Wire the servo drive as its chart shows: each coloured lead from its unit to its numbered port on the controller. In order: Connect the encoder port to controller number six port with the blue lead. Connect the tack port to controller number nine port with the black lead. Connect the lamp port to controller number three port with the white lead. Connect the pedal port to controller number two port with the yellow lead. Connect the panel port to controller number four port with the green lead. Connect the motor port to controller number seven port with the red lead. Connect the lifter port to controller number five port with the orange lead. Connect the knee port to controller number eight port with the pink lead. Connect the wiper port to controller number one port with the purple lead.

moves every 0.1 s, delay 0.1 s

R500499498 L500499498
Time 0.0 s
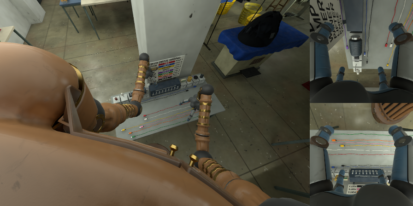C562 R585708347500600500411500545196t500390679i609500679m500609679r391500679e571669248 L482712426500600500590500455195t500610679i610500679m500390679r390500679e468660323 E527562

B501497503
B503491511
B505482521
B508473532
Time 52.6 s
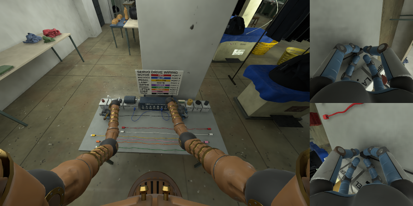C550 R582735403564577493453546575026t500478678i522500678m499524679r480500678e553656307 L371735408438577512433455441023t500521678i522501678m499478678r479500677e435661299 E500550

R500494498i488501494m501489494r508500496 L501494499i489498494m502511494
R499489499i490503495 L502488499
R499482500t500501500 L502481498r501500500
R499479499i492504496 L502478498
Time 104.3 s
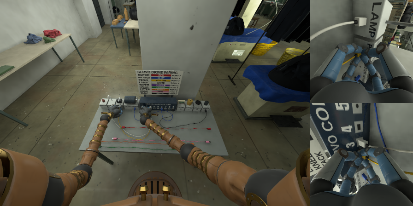C550 R481729423498556583424553462006t500490674i515493676m496515677r492501673e555665295 L405729426508555583426447542008t500512672i516506674m496484675r491499671e406668266 E500550

hold
L501500505500500501500
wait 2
R501500502 L501500501
R501500497 L501500497501500500500
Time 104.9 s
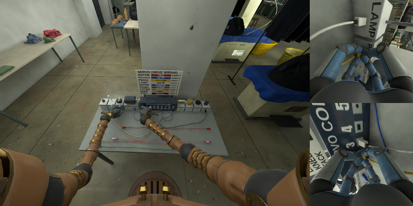C550 R481729423498556583424553462006t500490674i515493676m496515677r492501673e555665295 L405729426508556583426447543008t500512672i516506674m496484675r491499671e406668267 E500550

R501499496 L501500497
Rt500510494m505476485 Li482493489
Ri478507486
hold
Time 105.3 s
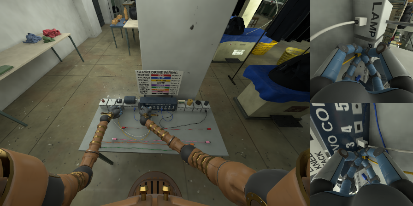C550 R481729421497556583424553462006t500490675i515493676m495515677r492501673e555665292 L405729424508555583426447542008t500512672i515507674m496485674r491500671e407668263 E500550

L501499498
hold
hold
hold
L501499498
hold
hold
R501499498
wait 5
Ri479504487m504476485 Li482496489
R501499500t500507495i482504489m504480487r512499492 L501499500t500497498i485496491m504515491r508500495
R501500501t500500499i492504496m504490495r501499499 L501499501t500504503i496496498m504504498r497500502
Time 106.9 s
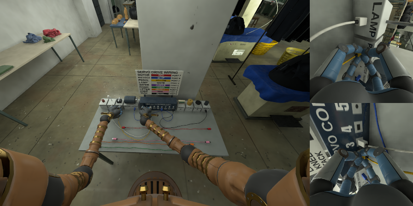C550 R481729421497556583424553462006t500490675i515493676m495515677r492501673e556666291 L405729424508555583426447542007t500512672i515507674m495485675r490500671e407668263 E500550

R501499499t500487503i508504501m504507500r485499504 L501499499t500513506i508496503m504491503r486500507
R501499496t500484504i513504503m504512502r481499506 L500499496t500514506i512496505m504488504r482500508
R501499491i514506503m505513502 L500498491i513495505m505487504
R501497484t500496502i510506503m504508502r493500503 L501495485t500507502i509493503m503492502
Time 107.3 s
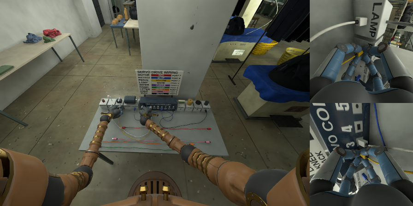C550 R481728421498556583424553462022t500479677i519494676m497520677r482500676e556666291 L405729424508555583426447542023t500521677i521505677m498478677r480500677e407669263 E500550

R501489477t500497501i510507502m501505501r495500501 L501489477t500505501i505496501m501496501r495500501e525511481
R500482472t500497500i508506501m500502500 L500483472t500503500i501498499r497500500e544515478
R507483472500503501500i501501500r497500500 L500483474500497500500t500501500e556514485
R514488474499508501500i497498499 L500488478498492499500e560510493
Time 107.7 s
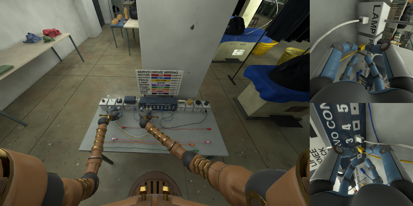C550 R481726413497556583424553462037t500473679i531501680m500529679r473500679e558670282 L405726416508555583427447542038t500529679i530500680m501471679r472500679e420673254 E500550

R519492476498511501500 L500493481497489499500
R522493475498513501500 L498494481498487499500
R530493472498515501500 L497493476497485499500e559497499
R536492469497516501500 L497493471496483499500e550495494
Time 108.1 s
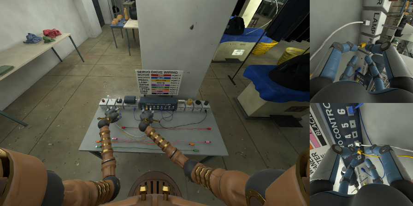C550 R488720401508558581418550472040t500470679i530501679m500529679r471500679e558673271 L404721406497557582420449532039t500529679i529500678m500471679r471500679e448676253 E500550

R542493467497519501500 L496493467496482499500e545494492
R547494466497521501500 L494493466496480499500e540493491
R548495466497521501500 L494495466496479499500e537491493
R549496467496521501500 L493496466496479499500e542488499
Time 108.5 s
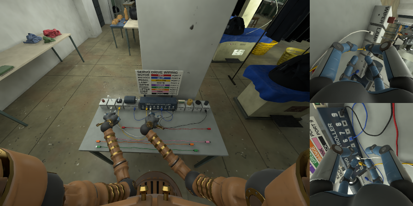C550 R507718387527563573412546492040t500470679i530500679m500529679r471500679e558676258 L401718393477562575413453512039t500529679i529500678m500471679r471500679e470674250 E500550

R549497467496521501500 L492496466496479498500e547484508
R550498467496521501500 L493496467495479498500
R550498467496521501500 L493496467495479499500e537483510
R550498467496522501500 L492497467496479499500e525488504
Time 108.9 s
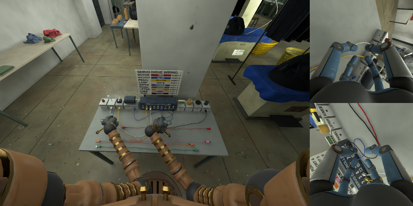C550 R526716374543567561411544513040t500470679i530500679m500529679r471500679e557677245 L397717380460566564411456491039t500529679i529500678m500471679r471500679e489667251 E500550

R550499467496522501500 L492499466496479499500e520489504
R550500468496521501500 L491499466495479499500e517490506
R550501468496521501500 L492501466495479498500e509494504
R550501468496521501500 L491502467496479498500e501500500
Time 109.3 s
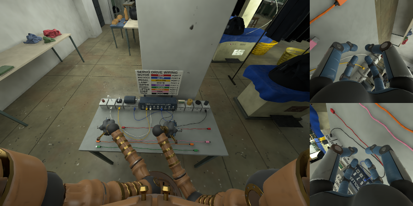C550 R551716357557572538419543540040t500470679i530500679m500529679r471500679e555676236 L392716363444571542418457464039t500529679i529500678m500471679r471500679e498662252 E500550

R550502468496521501500 L491502467496479499500e494504498
R549504467496521501500 L491503466495480499500e494503502
R546504469496520501500 L491504469495481498500e491504503
R542505472496518501500 L492505472496482498500e489505504
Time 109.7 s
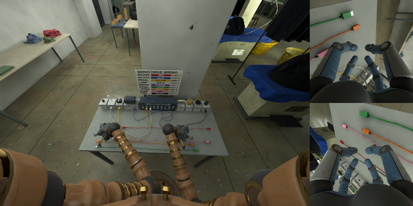C550 R573717342563576515434543561040t500470679i530500679m500529679r471500679e553675231 L388718348436575520431456443039t500529679i529500678m500471679r471500679e497663252 E500550

R532504479497513500500 L494505479497486499500e491505503
R521503486498509500500 L496504486498491499500e492505502
R510501493 L498502492e494503501
R503500497 L499500497499499500500
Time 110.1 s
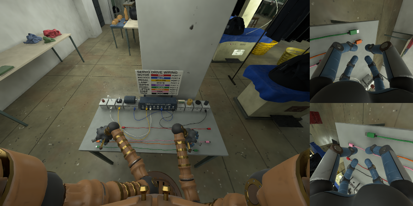C550 R588720332563577499446545571040t500470679i530500679m500529679r471500679e552675229 L386720338436576504443455431039t500529679i529500678m500471679r471500679e494664252 E500550

hold
hold
hold
hold
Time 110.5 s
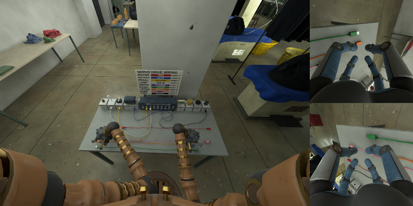C550 R588720331564577498447546572040t500470679i530500679m500529679r471500679e552675229 L386720337436576502443455431039t500529679i529500678m500471679r471500679e493665252 E500550

L499500499
R499499500
L499500499
hold
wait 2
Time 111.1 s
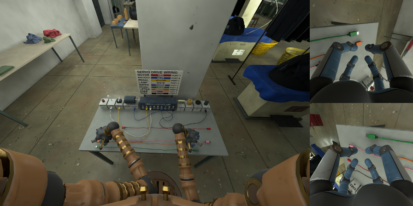C550 R588720332564577498447546572040t500470679i530500679m500529679r471500679e552675230 L385720337436576502443455431039t500529679i529500678m500471679r471500679e493665252 E500550

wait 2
Re506501502
hold
Re507501502
R502504489 L495504490
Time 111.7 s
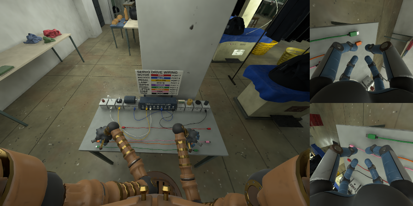C550 R588720332564577498447546572040t500470679i530500679m500529679r471500679e553675230 L385720337436577502443455431039t500529679i529500678m500471679r471500679e493665252 E500550

R505512474 L488512477500501500500
R506519469501499499500e496493466 L486519472
R505523473501498499500e502494471 L488523475500501500500
R503522483e505496483 L493522485
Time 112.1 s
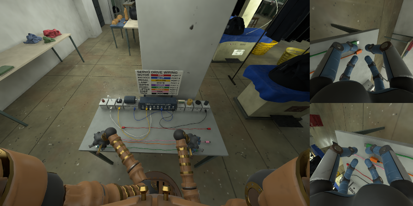C550 R590726322564577499447545571040t500470679i530500679m500529679r471500679e553674220 L381727329436576503443455432039t500529679i529500678m500471679r471500679e494665249 E500550

R501518494 L498517495500501500500
R500513500 L500512499
R500508500t500501500m500499500r501500500 L500509499m500501500r501500500
R500505498t500506500i494500500m500493500r506500500 L500506499t500494500i495500500m500507500r506500500e500500503
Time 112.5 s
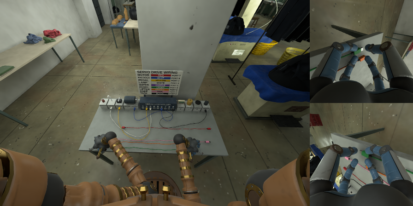C550 R591734320564576499446546571040t500470679i530500679m500529679r471500679e554673216 L379734326436576504442454433039t500529679i529500678m500471679r471500679e493665247 E500550

R500504498t500512500i488500500m500488500r512500500 L500504499t500488500i489500500m500512500r512500500
R500502499t500507500i494500500m500494500r505500500 Li489500501m500507500
Rt500503498i495500497m500494497r506500497 Lt500498498i497500498m500504497r505500497
Rt500503496i492500494m501491493r508500494 L499500499t500499497i494499495m501508494r506500495
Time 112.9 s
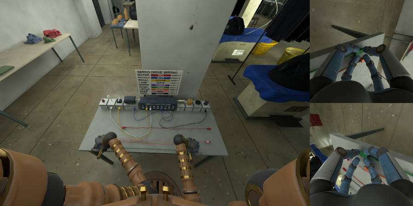C550 R591735319564577499446546571023t500480679i523500680m499522680r479500679e554673216 L380735326436576504442455432020t500518679i522501680m499478680r481500679e494665247 E500550

Rt500506495i487500492m501486491r512500492 L499500499t500496496i489499492m501513492r509500493
R499496499m501488494r509500495 L500497499t500495497
R499492499i490503495 L501492499
R499486499t500501500 L501485499r502500499
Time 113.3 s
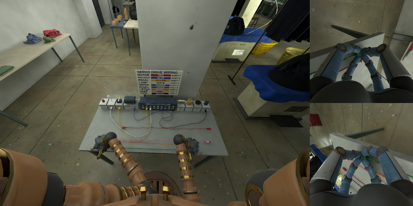C550 R591734319564577500446545571013t500485674i519496676m496517676r489500672e554673216 L380735326436576504442455433013t500515675i519504676m496483676r488500673e494665247 E500550

R498479499 L502479499i492496496e505498501
R498482499 L502482499
R499492499 L501492499
hold
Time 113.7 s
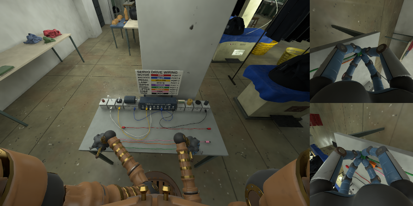C550 R590727319564577500446545571012t500485674i519496676m496517676r489500673e554673216 L381727326436577504442455432012t500515674i519504676m496483676r489500673e496664247 E500550

Lm504508496
hold
hold
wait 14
R500497506500496500500 L502495511500503500500
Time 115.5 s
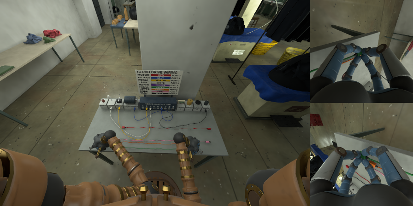C550 R590727319564577500446545571012t500485674i519496676m496517676r489500673e554673216 L381727326436576504442455432012t500515674i519504676m496483676r489500673e496664247 E500550

R500494515501491500500 L505491525500508500500
R499492523501488499500 L512488538501512500500e487506501
R499490529501485499500 L519486547501516500500e487506502
R500489532501483500500 L525485550501517500500e486506501
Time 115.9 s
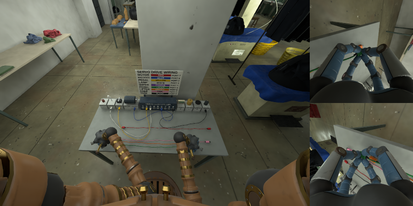C550 R590725326564576507439545564012t500485674i519496676m496517676r489500673e556673217 L383724337436576511435455439012t500515674i519504676m496483676r489500673e492666247 E500550

R500489532502482500500 L530486548502517500500e485506500
R498490532502482500500 L535488545502518500500e487505498
R498491531502483500500 L539490543502518500500e488505498
R498491532502483500500 L543492540502518499500e490504498
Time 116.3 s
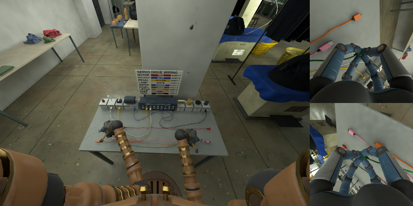C550 R589721341560576525424545547012t500485674i519496676m496517676r489500673e558674220 L396718359441576528422455458012t500515674i519504676m496483676r489500673e486668247 E500550

R497491533502482499500 L545494537502518499500e490504498
R496492533502482500500 L547495534502518500500e490504498
R496494532502483500500 L549497532502518500500e489504499
R496494532502483500500 L551498529502518499500e489504500
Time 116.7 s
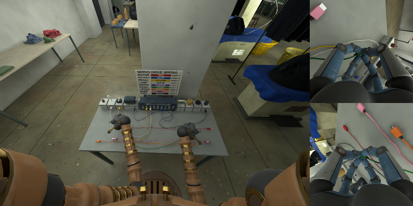C550 R588718357552575541414545526012t500485674i519496676m496517676r489500673e559675224 L416716377450575544413455479012t500515674i519504676m496483676r489500673e481670247 E500550

R495494533502482500500 L552499527502518499500e488504501
R494495533502482500500 L554500525502518499500e487504502
R493496533502482500500 L554501523502518500500e487504504
R492498532502482500500 L554503521502518500500e487504506
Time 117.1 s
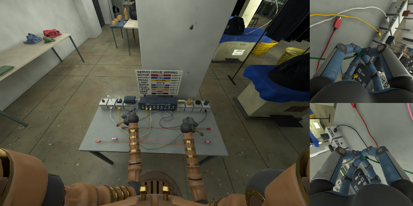C550 R585715373539574555411545503012t500485674i519496676m496517676r489500673e561676231 L440715390464574556411455502012t500515674i519504676m496483676r489500673e476672247 E500550

R491500532502483500500 L555503520502518499500e488503508
R490501532501483500500 L556505518502518499500e493501509
R489503531501482500500 L556506516502518499500e500499509
R488506530502482501500 L556507514502518499500
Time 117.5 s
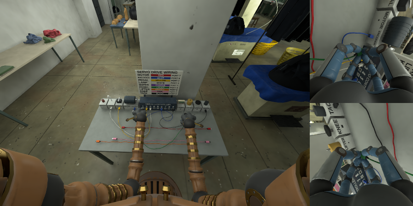C550 R581715388524573564413546481012t500485674i518496676m496517676r489500673e562677239 L465717400480573565415454525012t500515674i519504676m496483676r489500673e472673250 E500550

R487509529502483501500 L556508512502517499500
R486511525502484500500 L553508510502516499500
R487513520501485500500 L547508508502515499500
R490511512501489500500 L534506505501512499500
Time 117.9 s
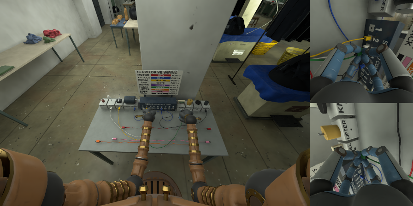C550 R575719400509572569420546462012t500485674i518496676m495516676r489500673e564677248 L488721406495572569422454543012t500515674i519504676m496483676r489500673e476671254 E500550

R493508506501493500500 L521504502501508499500
R496504501 L510501500
hold
R499499499
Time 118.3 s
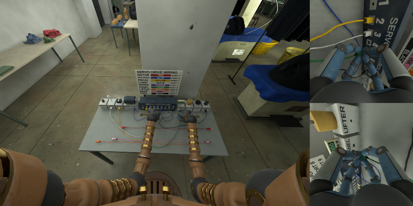C550 R571723405499571570426547451012t500485674i518496676m495516676r489500673e564676251 L502724408505571570429453553012t500515674i519504676m496483676r489500673e478670256 E500550

hold
hold
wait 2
R498499499
hold
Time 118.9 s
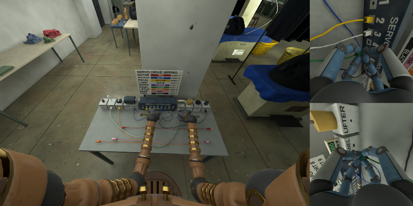C550 R571724405499571570426547451012t500485674i518496675m495516676r489500673e564676251 L502724408506571570429454553012t500515674i519504676m496483676r489500673e478670256 E500550

hold
hold
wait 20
R504505508500499501500 L495505508
R507510517 L492511516e517492516
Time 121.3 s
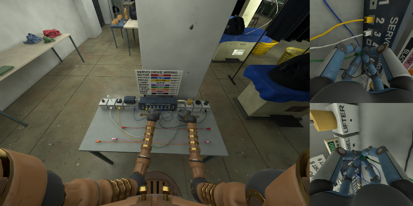C550 R571724406498571570426547451012t500485674i518496675m495516676r489500673e564676252 L502724408506571570429454553012t500515674i519504676m496483676r489500673e478670256 E500550

R505510519 L494511518e523489518
R502507516 L498507516e520489517
R500502511 L499502512e515490515
R499499508 L499499508t500498500i491496496m504509496r503500500e513492512
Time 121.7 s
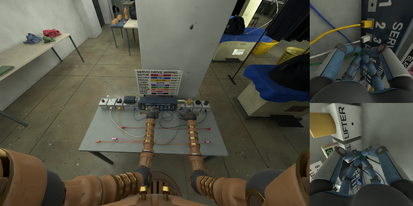C550 R573728414497571570426546450012t500485674i518496675m495516676r489500673e565676259 L500729416506571570429454553012t500515674i519504676m496483676r489500673e486666262 E500550

R498499504 L499499505r503500500e512493509
R499499503 L499499503r503500499e511493508
R500498503 L499499502t500498499i490496495m504510495r504500498e508495506
R500499503 L499499502t500498499m504511495
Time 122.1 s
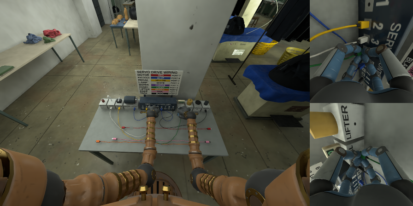C550 R573729416497571570426546450012t500485674i518496675m495516676r489500672e565675263 L500729419506571570429454553011t500514675i518504676m496483676r489500673e491664266 E500550

R499499503 L499499503t500498499
R499498504 L499500503
L499500502i490495495
Rm505492495
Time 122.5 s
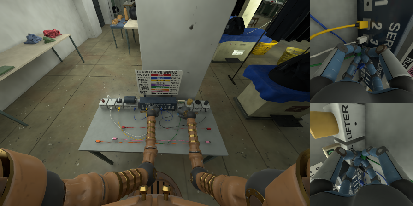C550 R573728417497571570426546450013t500485674i518497675m495517676r489500672e565675264 L500728420506571570429454553010t500513674i518505676m496484677r490500673e492663268 E500550

hold
hold
hold
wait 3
R500499498
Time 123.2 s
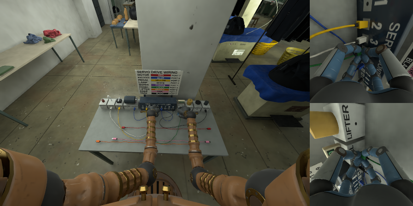C550 R573728417497572570426546450013t500485674i518497675m495518676r489500672e565675264 L500728420506571570429454553010t500513674i518505676m496484677r490500673e492662268 E500550

R500499493
R498499493
R497498496 Lt500498499
R497498499
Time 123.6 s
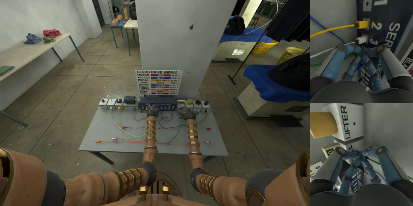C550 R573728415497571570426546451013t500485674i518496675m495517676r489500672e565675262 L500728420506571570429454553010t500513674i518505676m496484677r490500673e492662267 E500550

R498499501
R499499502 Li489495495
R500499503
R500499503
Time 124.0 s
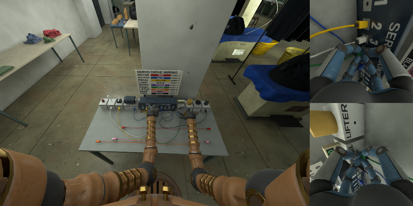C550 R572728416497571570426546451013t500485674i518496675m495517676r489500672e565675262 L500728420506571570429454553010t500513674i518505676m496483677r490500673e492662267 E500550

R499499502
R499498502
R499498502 Lr504500498
L498500500500501500500
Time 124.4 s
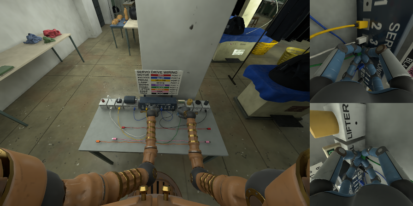C550 R572728417497571570426546450013t500485674i518496675m496517676r490500672e565675264 L500728420506571570429454553010t500513674i518505676m496483677r489500674e492662267 E500550

hold
hold
L499499500
hold
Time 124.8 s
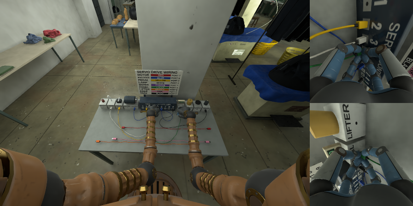C550 R572728417497571570426546450013t500485674i518496675m496517676r490500672e565675264 L500728420506571570430454554010t500513674i518505676m496483677r489500674e491663268 E500550

hold
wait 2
R499500502507500501500t500505497i485504492m504485491r507500495 L499501500506499498500t500493496i483495490m504519489r511500493
R499501503513501502500t500508495i481504489m504480488r512500492 L499502501512498497500t500490494i478495487m504523486r515500490
R499502502513502502500t500508495i481504489 L499502503514498497500i478495486m504523485r516501489
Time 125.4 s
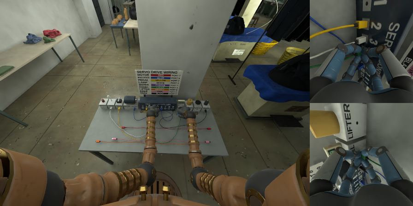C550 R572728418497569573426547452011t500486674i517496675m496517675r490500672e565675263 L500729420507569572429453552009t500512674i517505676m496484677r490499673e490664266 E500550

R498501504512502501500 L500501506512499498500i478495487r516501490
R498500507508501501500 L500501507508500498500t500492495
R499500507505500500500 L499502507505500499500m504523486
R499500507504500500500 L499501507504500500500
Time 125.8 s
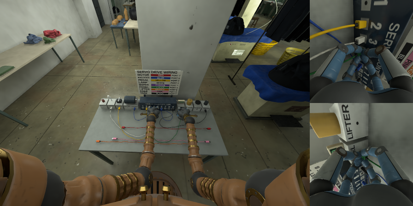C550 R573729420497557582424552462008t500488673i517494674m496515675r492501671e565676259 L500729422507557582427447543006t500510673i516506675m496485676r491499673e486666264 E500550

R499500507503500500500 L500501507503500500500
R499499506500500500500 L500500508501500499500
R499498505498500500500 L499500508499500499500
L499500507
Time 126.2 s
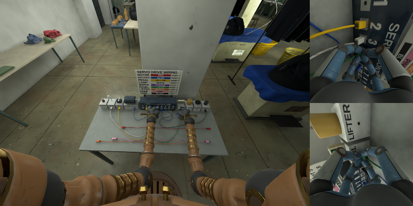C550 R573729422498555584424553463008t500488672i516494674m496515674r492501671e565676260 L500729423507555583426446541006t500510673i516506675m496485676r491498673e487666264 E500550

hold
hold
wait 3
R498499504 L499500506
R498499500 L499500501
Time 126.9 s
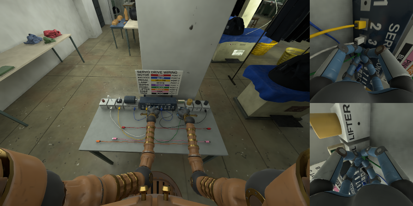C550 R573729421498556583424553462008t500488672i516494674m496515674r492501671e565676261 L500729423507556583426447542006t500510673i516506675m496485676r491498673e487666264 E500550

R498498497 L499500497
R498498496 L499500497
L499500498500500500500
Lt500492495
